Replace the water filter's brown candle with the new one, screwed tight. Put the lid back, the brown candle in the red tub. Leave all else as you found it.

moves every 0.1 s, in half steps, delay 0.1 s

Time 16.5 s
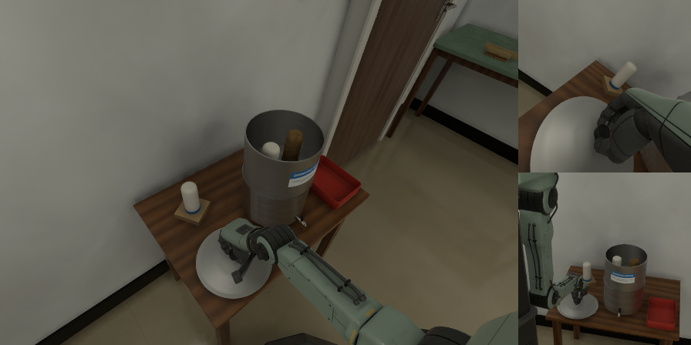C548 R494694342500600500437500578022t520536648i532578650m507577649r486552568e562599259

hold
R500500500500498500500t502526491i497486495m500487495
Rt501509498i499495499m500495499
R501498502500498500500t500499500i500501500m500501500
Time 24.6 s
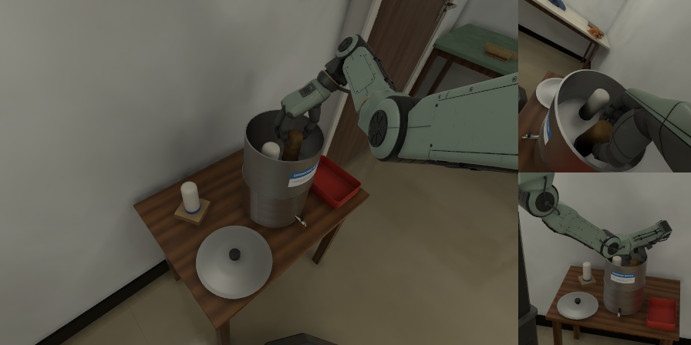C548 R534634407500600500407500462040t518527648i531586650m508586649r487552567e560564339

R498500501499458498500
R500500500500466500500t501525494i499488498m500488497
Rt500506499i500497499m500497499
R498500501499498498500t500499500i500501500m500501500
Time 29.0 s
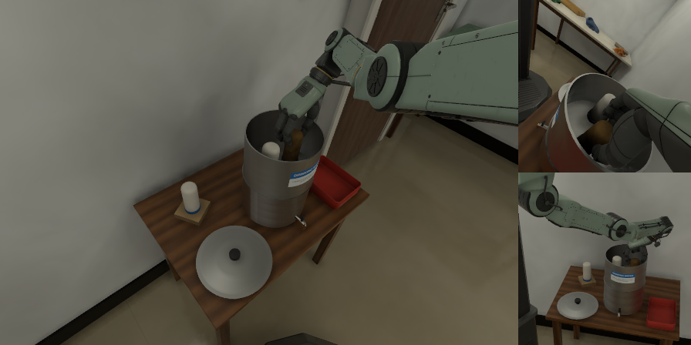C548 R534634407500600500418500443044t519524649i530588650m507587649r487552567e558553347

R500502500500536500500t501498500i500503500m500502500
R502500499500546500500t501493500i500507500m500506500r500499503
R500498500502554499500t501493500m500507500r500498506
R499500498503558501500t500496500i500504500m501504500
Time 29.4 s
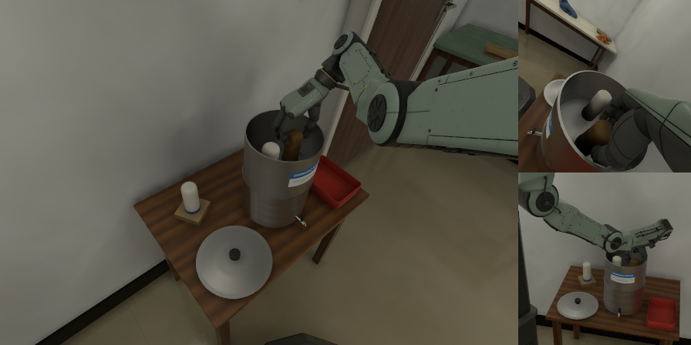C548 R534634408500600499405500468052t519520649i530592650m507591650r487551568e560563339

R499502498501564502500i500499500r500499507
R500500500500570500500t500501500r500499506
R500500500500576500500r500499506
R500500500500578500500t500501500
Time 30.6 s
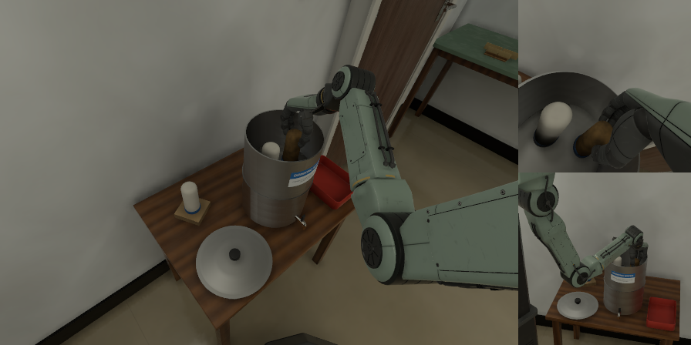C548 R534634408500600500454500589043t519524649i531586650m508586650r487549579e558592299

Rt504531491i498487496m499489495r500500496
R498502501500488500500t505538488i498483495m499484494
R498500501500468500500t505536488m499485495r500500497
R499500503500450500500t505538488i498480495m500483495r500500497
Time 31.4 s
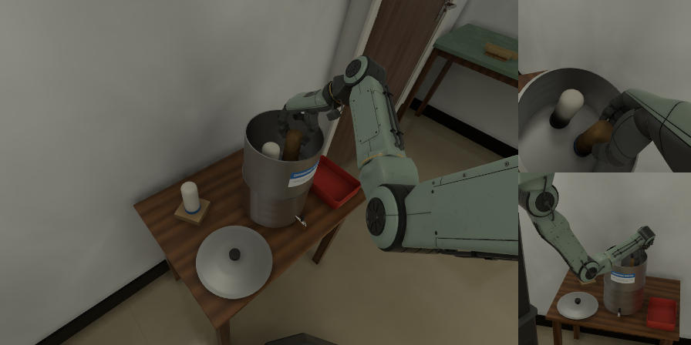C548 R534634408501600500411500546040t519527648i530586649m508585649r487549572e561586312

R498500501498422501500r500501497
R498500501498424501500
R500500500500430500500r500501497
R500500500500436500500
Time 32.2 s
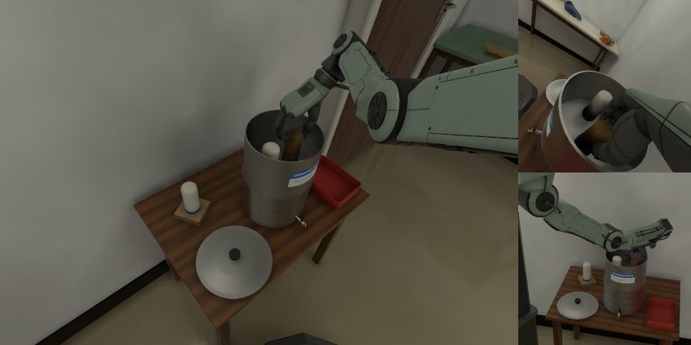C548 R534634408500600501411500455040t519527648i530586650m508585649r487551567e560563340

R500502500499472498500
hold
R500500500500498500500
hold
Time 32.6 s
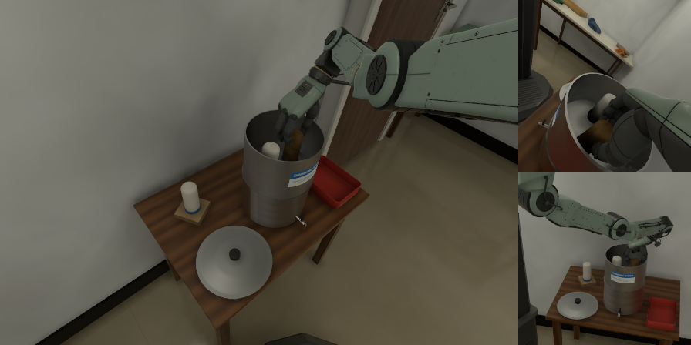C548 R534634408500600500419500441040t519527648i530586650m508585649r487551567e558552348

Rt503536489r500501500
Rt501518496i499491498m500492498
R502502499500504500500t500499500i499500500m500499500r500499500
Ri500501500m500501500r500499500
R500502500500504500500
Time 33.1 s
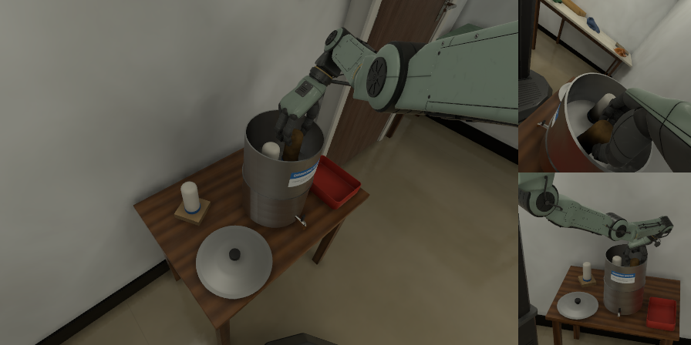C548 R534634408500600500418500442042t519525649i530587650m508586649r487551567e558553347

R500502500500516500500t501500500i500501500m500501500
R500502500500530500500t501499500i500501500m500501500
R502502499500542500500t501495500i500505500m500505500r500500501
R500500500500552500500t501492500i500508500m500507500r500498506
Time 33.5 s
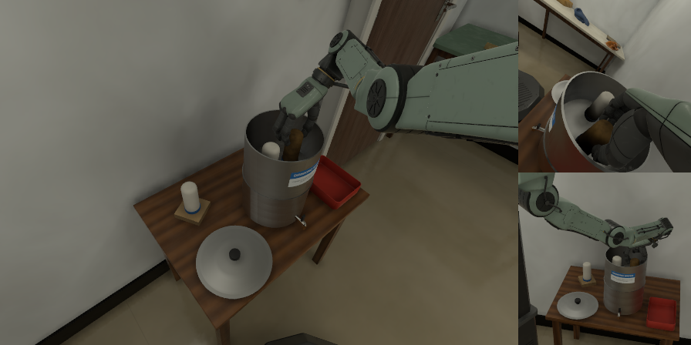C548 R534634408500600500410500456046t519524649i531589650m508588649r487551567e559559343

R499500498500556500500t501494500i500506500m500505500r500499506
R499500498500562500500t500498500i500502500r500499507
R500500500501570502500t500501500i500498500r500499507
R500500500501574502500r500499506
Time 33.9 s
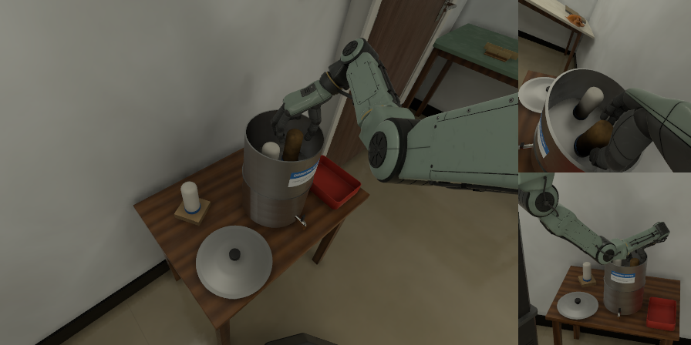C548 R534634408500600499400500500058t520518649i531595650m508594649r487549574e562573329

R502500499500576500500
R500500500502578499500
R499502498502576499500
R499502498502572499500
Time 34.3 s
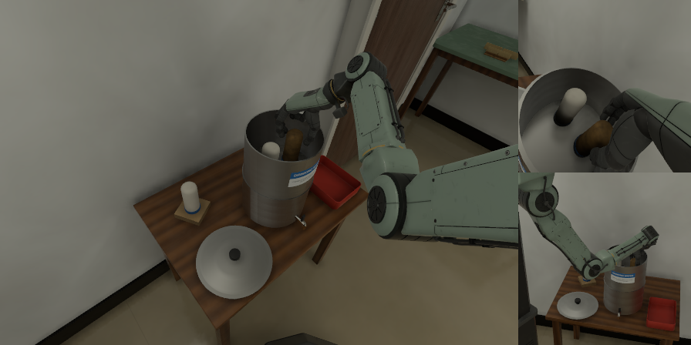C548 R534634408500600500416500555056t520519649i531593650m508594649r487548579e561586312

R498500501502566499500t500503500i500497500m500498500
R498500501500556500500t500506500i500494500m500494500
R500502500500538500500t500510500i500491500m500491500
R501502502502520499500t500502500i500498500m500497500
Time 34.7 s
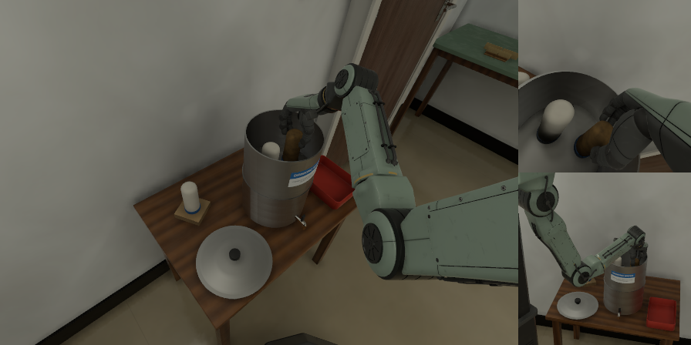C548 R534634407499600500452500588046t520523649i531588650m508589649r487548579e558592299

R498500501501508497500t500508499i500498500m500499500r500500499
R500500500499504498500t502522495i499492498m500494498r500500497
R500500500500494500500t503535489i498484496m500486495r500500496
R499500503500474500500t504537489i498483496m500485495
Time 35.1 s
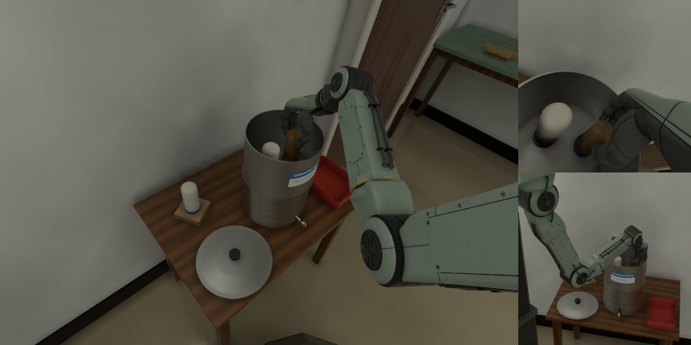C548 R534634407500600500455500589042t519526648i531587650m508586649r487548577e557592298

R499500503500454500500t504538488i498480495m500483495r500500497
R499500503500440500500r500500497
R499500503500430500500r500500497
R499500503498424501500r500501497
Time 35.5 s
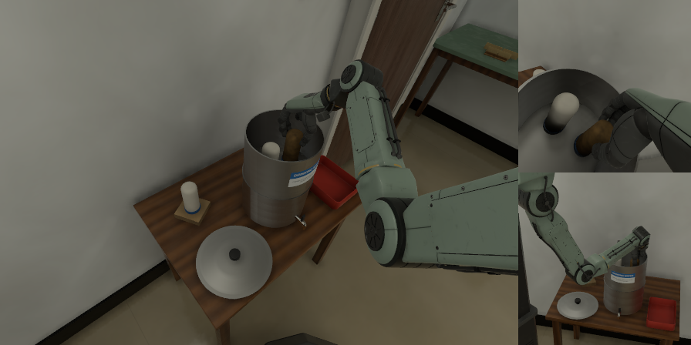C548 R534634407501600500427500568040t519526648i531586650m508585649r487548573e559590304

R499500503498422501500r500501497
R498500501498420501500
R500500500501422502500r500501497
R500500500501426502500
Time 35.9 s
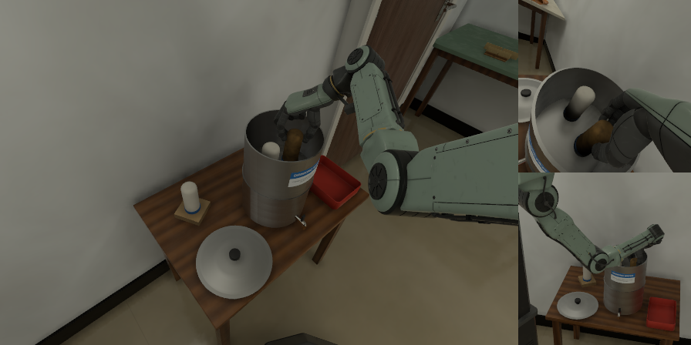C548 R534634408500600500400500509040t520526648i531586650m508585649r487549570e562578324

R500500500498434501500
R498500501497440499500r500502499
R500500500500442500500
R500500500500448500500
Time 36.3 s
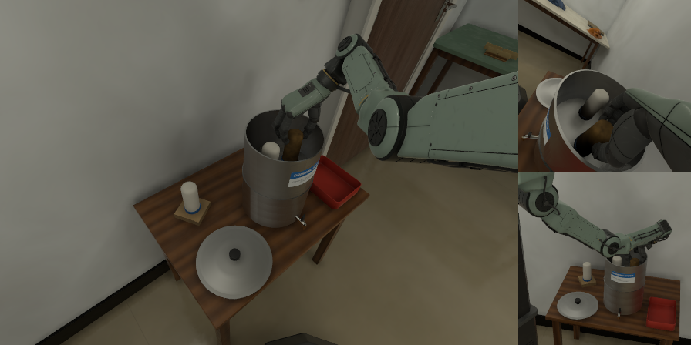C548 R534634408500600500405500467040t520526648i531586650m508585649r487551568e561567336

R500500500500458500500
R500500500498468501500t502524494i499488498m499490497
Rt500504500i500498500m500498500
R500502500499500498500t500499500i500501500m500501500
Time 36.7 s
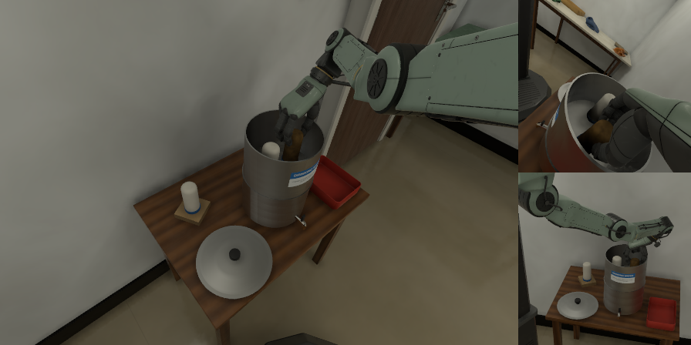C548 R534634408500600500419500442041t520526648i531587650m508586649r487552568e558553347

R499502498500506500500
R500502500500512500500t500499500i500501500m500501500
R500502500500526500500
R500502500500540500500t501497500i500504500m500504500
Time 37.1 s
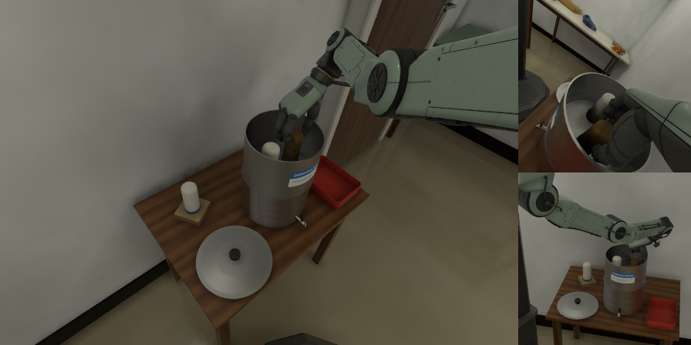C548 R534634408500600500415500447045t519524649i531588650m508588650r487552568e558554346

R501500497500550500500t501493500i499507500m500507500r500498505
R502498499500556500500t500494500i499505500m500506500r500497508
R500500500500558500500t500497500i500502500m500502500r500497508
R500500500500566500500i500499500r500499506
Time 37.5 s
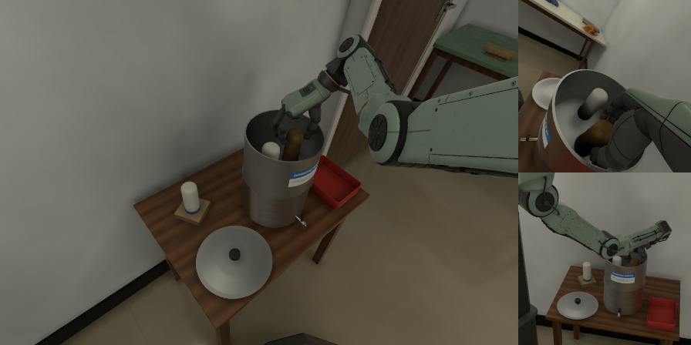C548 R534634408500600499401500483057t520518649i531594650m508594650r487549574e561569334

R499502498502574499500t500501500r500500504
R499502498503576501500r500500503
R499500498503578501500
R500500500500578500500
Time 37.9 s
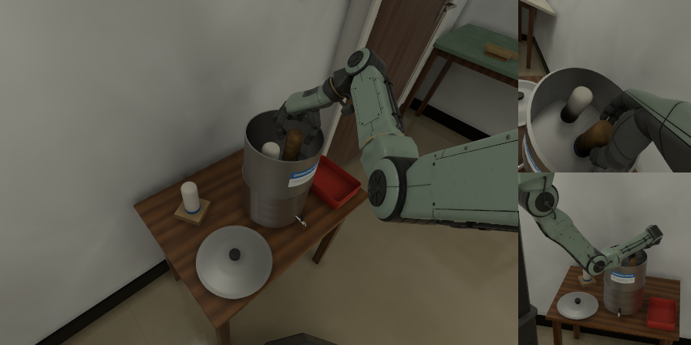C548 R534634408500600500407500538055t520519649i531593650m508593650r487549579e562582318

R500500500500574500500
R500500500502568499500t500502500i500498500m500498500
R500500500502558499500t500506500i500494500m500495500
R498500501502544499500t500509500i500491500m500492500
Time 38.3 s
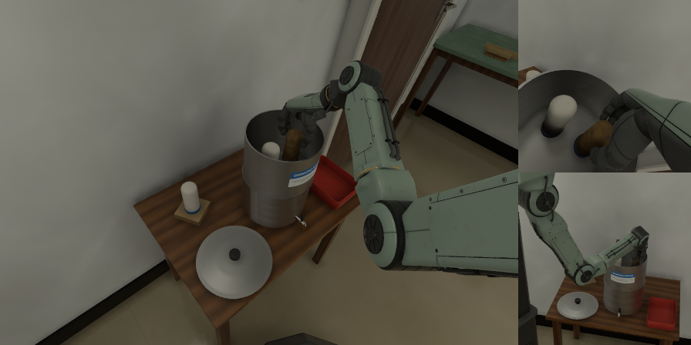C548 R534634408500600500445500583052t520520649i531591650m508591650r487549579e559591301

R500502500502524499500t500506500i500498500m500498500
R500502500500510500500t500509498i500496499m500496499r500500499
R500502500499506498500t502523495i499491498m500491497r500500497
R498500501499500498500t504535489i498482496m499484495r500500496
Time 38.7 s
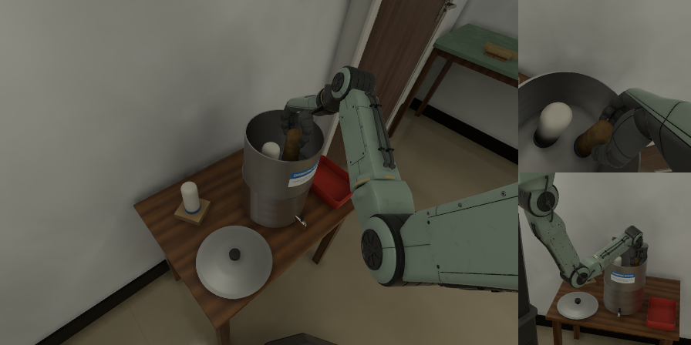C548 R534634407500600500455500590043t519525648i531587650m508587649r487549579e558592298

R499500503500480500500t504536489i498482496m499484495
R499500503500460500500t505538488i498480495m499482494r500500497
R499500503500442500500r500500497
R499500503500432500500r500500497
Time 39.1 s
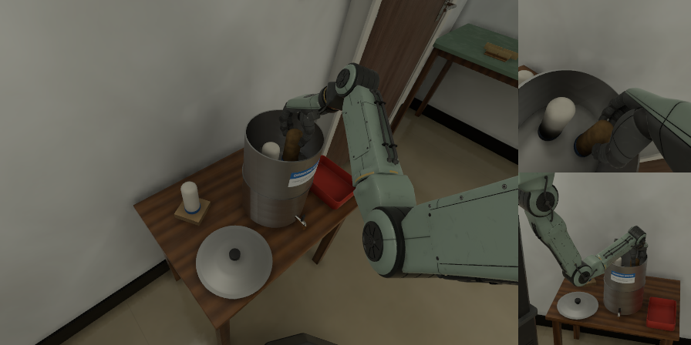C548 R534634407500600500434500575040t520526648i531585650m507585649r487549574e559590303

R498500501500428500500r500501497
R500500500500422500500r500501497
R500500500498420501500
R500500500498422501500t503538487r500501497
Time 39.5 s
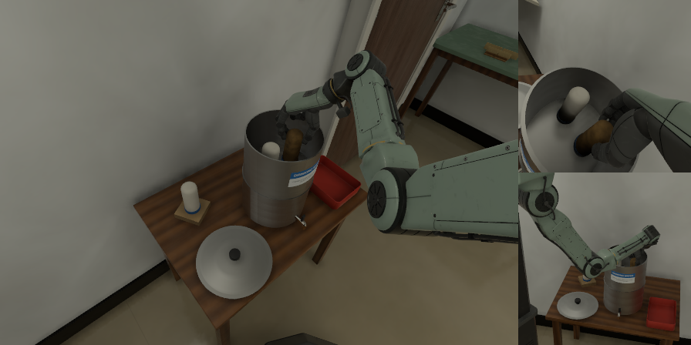C548 R534634408501600500406501534040t520526648i531585650m507585649r487550571e561585314

R500500500498426501500
R500500500498432501500
R500500500500440500500r499502499
R500500500500444500500
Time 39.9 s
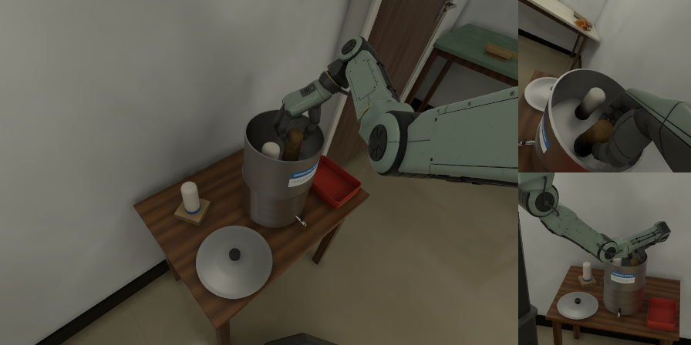C548 R534634408500600500402500480039t520527648i531586650m507585649r487550568e562571331

R500500500500448500500
R500500500500456500500
R500500500500464500500
R500500500500478500500
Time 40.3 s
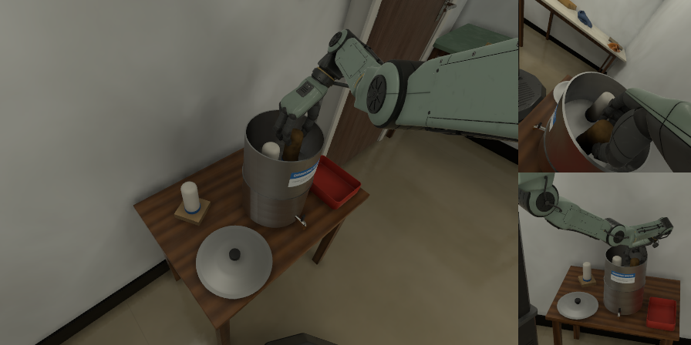C548 R534634408500600500415500447039t519527648i531586650m507585649r486552568e559558344

hold
hold
Rt502529492i498485497m501487496
R500502500500504500500t501510498i499495499m500495499
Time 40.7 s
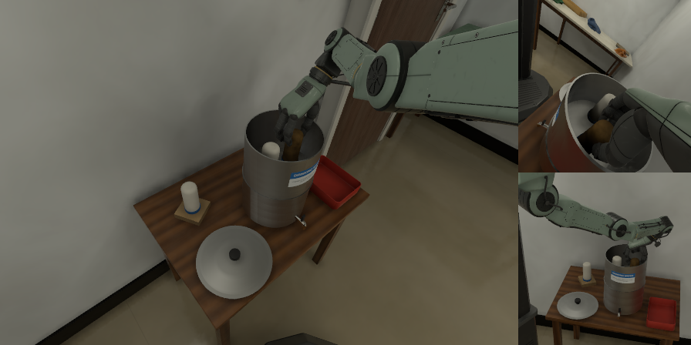C548 R534634408500600500419500441039t519527648i531586650m507585649r486552568e558552347

R500502500500506500500t500499500i500501500m499500500
R500502500500508500500m499500500
R500502500500520500500i500501500m500501500
R500502500500534500500t501500500i500501500
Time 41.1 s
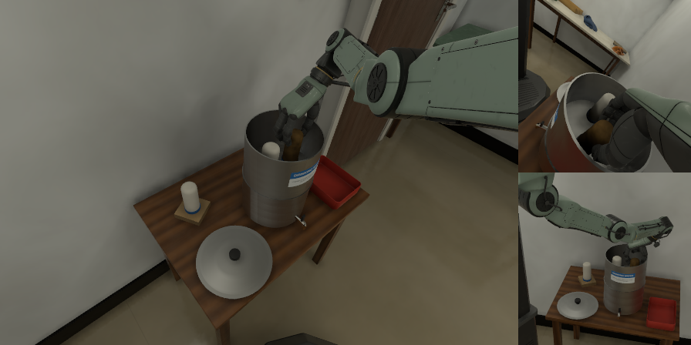C548 R534634408500600500416500446044t519524648i531588650m507587650r486552568e558554346

R502500499500548500500t501498500i500503500m500503500
R502500499500554500500t501493500i500507500m500507500r500498503
R499500498500558500500t501492500i499508500m501507500r501497507
R499500498500564500500t500496500i499504500m501504500r501497508
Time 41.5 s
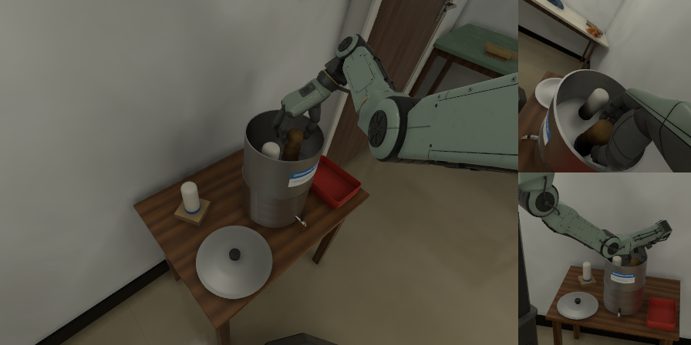C548 R534634408500600500402500479052t520521649i531592650m507591650r486551569e561568335

R500502500500572500500i500499500m501500500r501498508
R500502500501576502500t500502500r500499505
R500500500503578501500i500498500r500500503
R499500498502578499500r500500502
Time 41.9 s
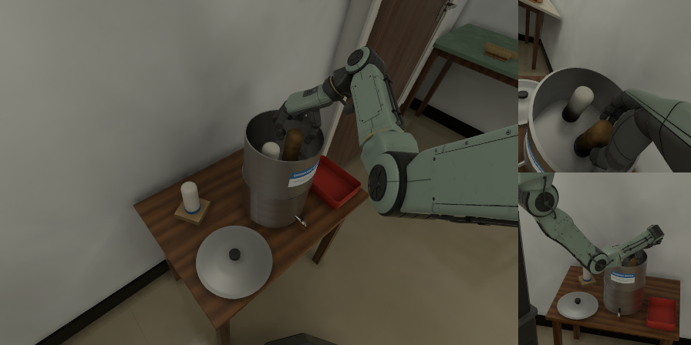C548 R534634408500600499406500534056t520518648i531593650m508593650r487548578e562581319

R499500498500574500500
R500500500500570500500i500499500m500499500
R500500500502562499500t500504500i500496500m500496500
R500500500502550499500t500508500i500492500m500492500
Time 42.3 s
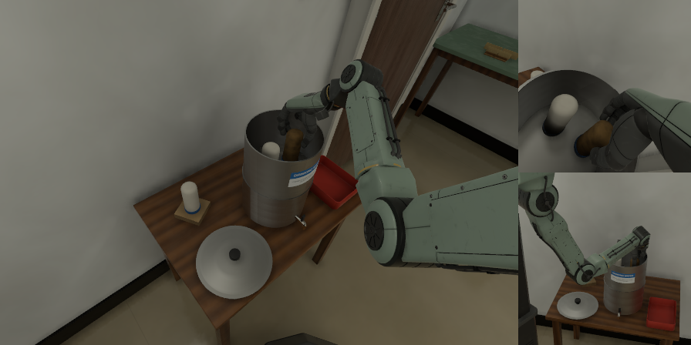C548 R534634408500600499438500578054t520519648i531593650m508592650r487548580e559590304

R498502501502532499500t500511500i500490500m500490500
R498502501502514499500t500506499i500497499m500497499r500500499
R500502500499504498500t501518496i499493498m500494497r500500497
R500502500499502498500t504532491i498487497m500488495r500500496
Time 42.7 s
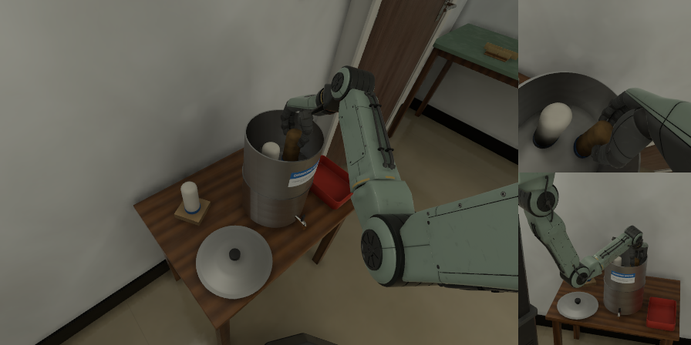C548 R534634407500600500455500589043t519524649i531586650m508586650r487548579e558592298

R498500501500488500500t504537488i498483496m499484494
R499500503500466500500t505538488i498481495m499482494r500500496
R499500503500446500500
R499500503500434500500r500500497
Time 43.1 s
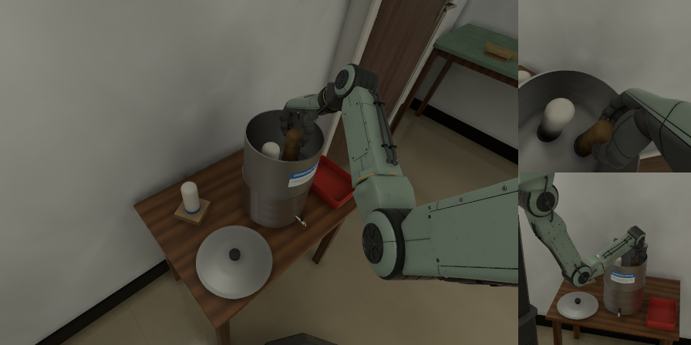C548 R534634407500600500441500581040t519526648i531586649m507585649r487548574e558591300

R499500503500428500500r500501497
R498500501498424501500
R498500501498420501500m500483495r500501497
R500500500499422503500
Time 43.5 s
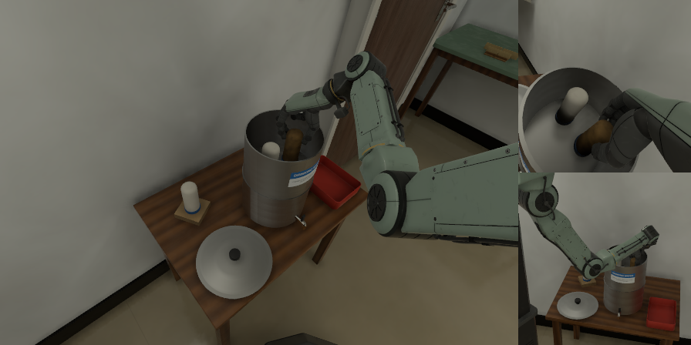C548 R534634408501600500408501538040t520526648i531586649m507585649r487549571e561585313

R500500500501426502500r500501497
R500500500500430500500
R500500500498436501500
R500500500498442501500t503538488m500483494r499502499
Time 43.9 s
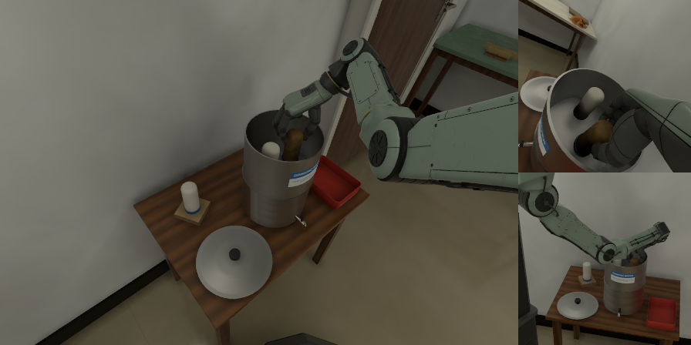C548 R534634408500600500402500478040t520526648i531586649m507585649r487550568e561569334

R500500500500446500500
R500500500500454500500
R500500500499460498500t502534490i498483496m500485495
R500502500499474498500t501516497i499492499m500493498
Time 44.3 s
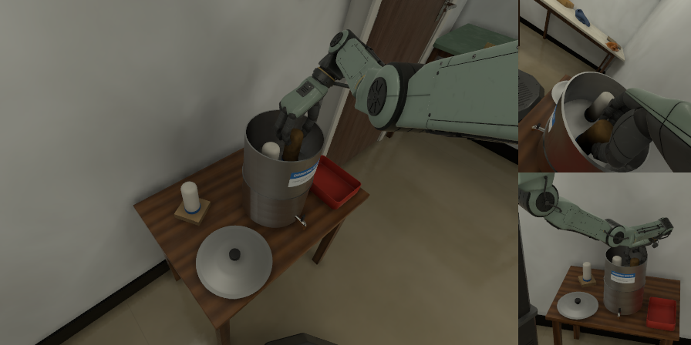C548 R534634408500600500415500448040t520527648i531586649m508585649r486552567e559558343

R500502500500492500500t501500500i500501500m500499500
R502502499500504500500t500499500m500501500
R502502499500506500500
R500502500500516500500t500500499i500501500m500501500
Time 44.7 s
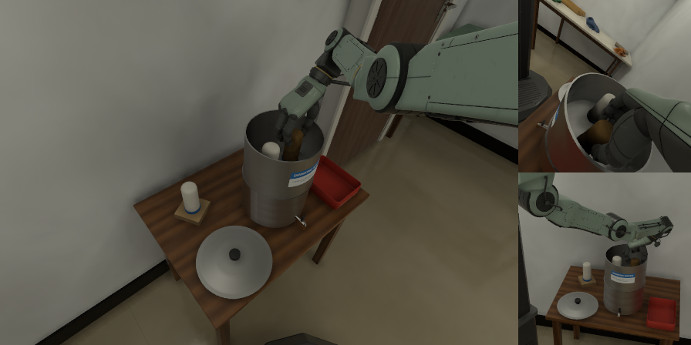C548 R534634408500600500418500443044t520524648i531588650m508587650r486552567e558553347

R500502500500532500500t501499500i500502500m500501500
R502502499500546500500t501494500i500506500m500505500r500499502
R501500497500554500500t500493500i499508500m500507500r501497507
R499500498500556500500t500495500i500505500m500505500r501497508
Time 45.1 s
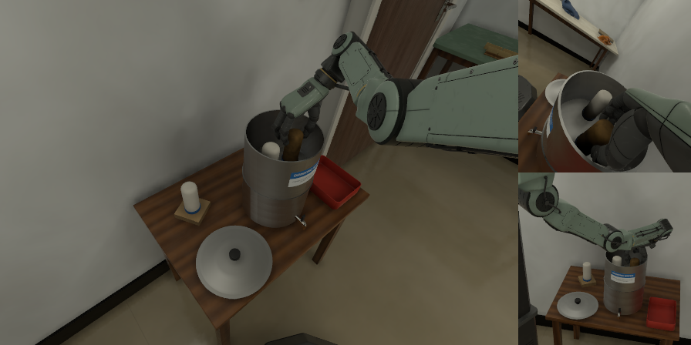C548 R534634408500600500406500466050t520521648i531592650m508590650r486552568e560563340

R500500500500562500500t499499500i500501500r501497508
R500500500501570502500i500498500r500499506
R500500500503574501500
R500500500502578499500
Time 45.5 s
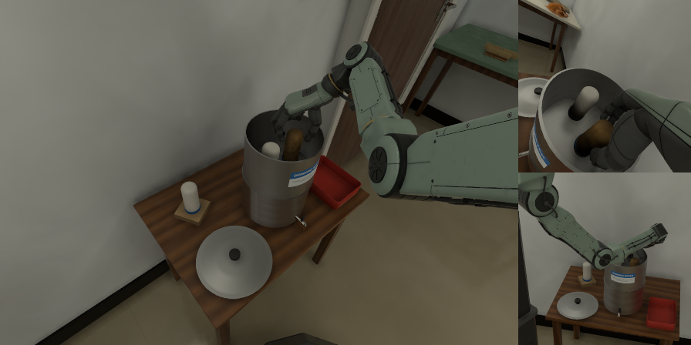C548 R534634408500600499401500515056t520518648i531594650m508594650r487548578e562577325

R499500498500578500500r500500501
R499502498500576500500r500500501
R500502500502572499500
R498500501502564499500t500503500i500497500m501497500
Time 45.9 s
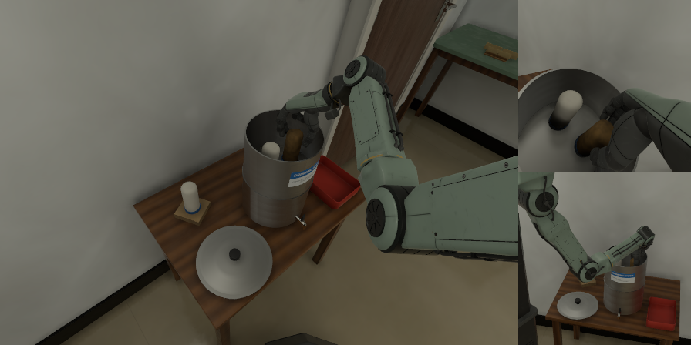C548 R534634407500600499426501567056t519519648i531593650m508594650r487548579e560588308

R500500500502554499500t500507500i500493500m501493500
R500500500502536499500t500510500i500490500m500490500
R500500500500518500500t500502500i500499500m500499500
R498502501500508500500t501514498i499495499m499495498r500500498
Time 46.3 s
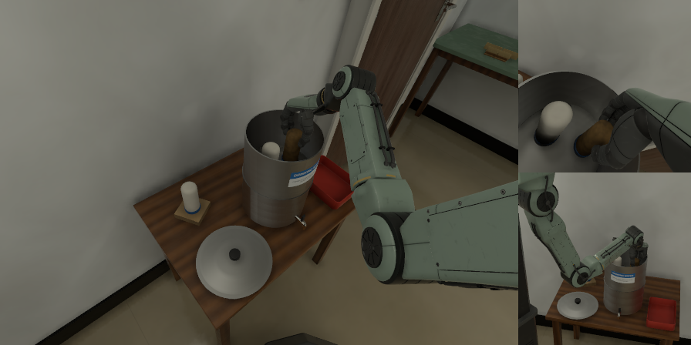C548 R534634407500600500453500588044t519524649i531587650m508586650r487548580e558592299

R500502500500504500500t503529493i498488497m500489496r500500496
R498500501500492500500t504538488i498483496m499484494
R499500503500472500500r500500496
R499500503500452500500t504538488i498480496m499483495r500500497
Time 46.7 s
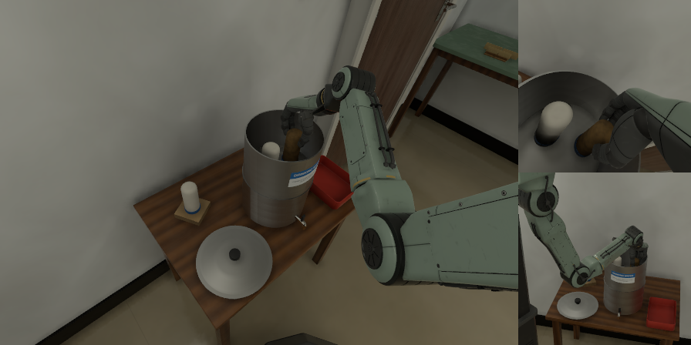C548 R534634407500600500451500587040t519527648i530587649m508585649r487548576e558592299

R499500503500438500500t504537488i498480495r500500497
R499500503500430500500r500501497
R498500501500424500500r500501497
R498500501500420500500
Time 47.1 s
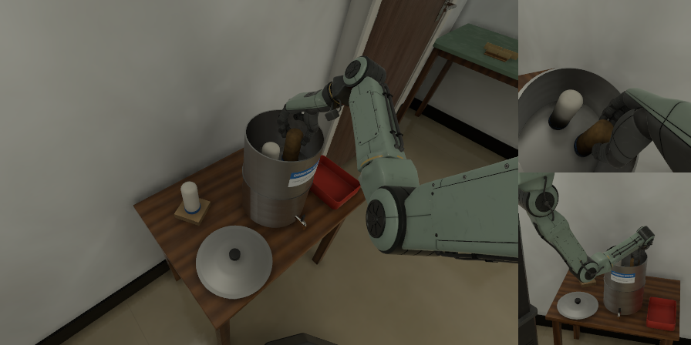C548 R534634407500600500417500556040t519527648i530586650m507585649r487549572e560588308

R498500501500420500500r500501497
R498500501498424501500
R498500501498428501500
R500500500500434500500r500501498
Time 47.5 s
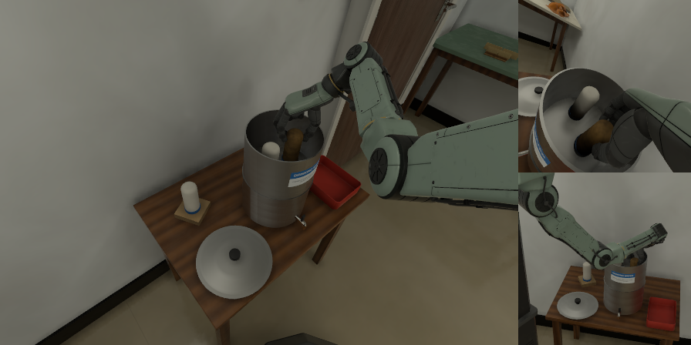C548 R534634408500600500400500501040t519526648i530586650m507585649r487550569e562577325

R500500500500440500500
R500500500500444500500
R500500500498450501500
R500500500499458498500
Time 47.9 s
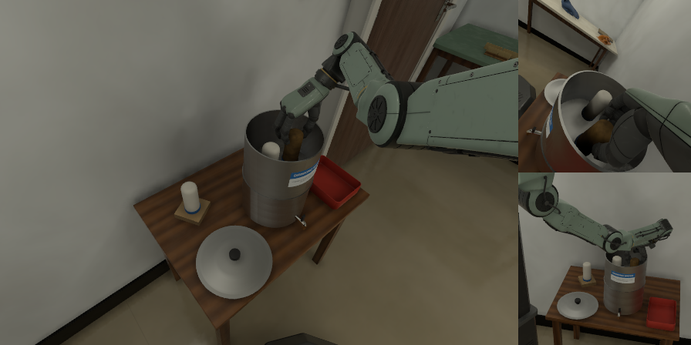C548 R534634408500600501410500457040t519527648i530586650m507585649r487551567e560564339

R500500500499468498500
Rt502537488m501483494r500501500
hold
R500500500500500500500
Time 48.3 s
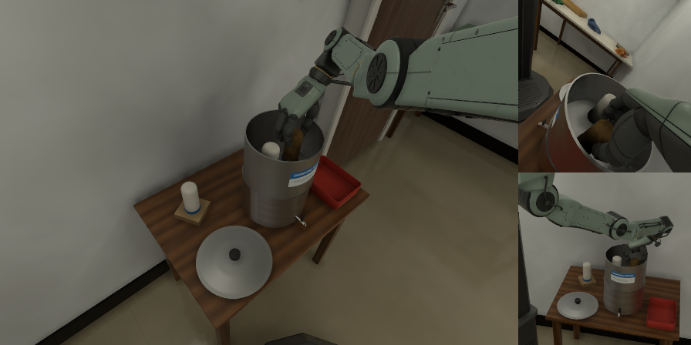C548 R534634408500600500419500441040t519527648i530586650m507585649r487551567e558552348

hold
Rt502535489i498481496m500484495
Rt501520495i499490498m500491497
R502502499500502500500t500502500i500499500m500499500
R502502499500504500500t500499500i500501500m500501500
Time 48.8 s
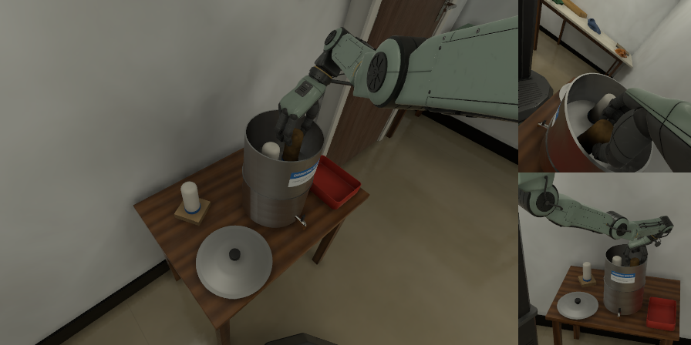C548 R534634408500600500419500441041t519526648i531587650m508585649r487552567e558551348

R500502500500506500500
R500502500500512500500t501500500i500501500
R500502500500526500500t501500500m500501500
R502502499500540500500t501496500i499504500m500504500
